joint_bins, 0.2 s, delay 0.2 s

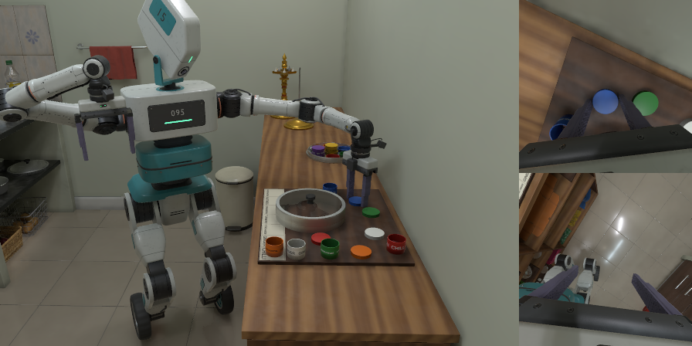R joints 132 63 -91 122 -53 109 -115, 300 -261 1024, 0 0 -100, 0 -100 0, 128. L joints 80 63 -78 63 -96 90 -85, 509 530 786, 0 0 -100, 100 8 0, 65. Torso joints 242. Base. Camera 1688 -390 1491, -84 38 -38, 42 91 -1

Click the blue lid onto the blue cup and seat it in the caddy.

128 128 128 128 128 128 128 255 132 131 129 133 128 134 130 96 128 128 128 128
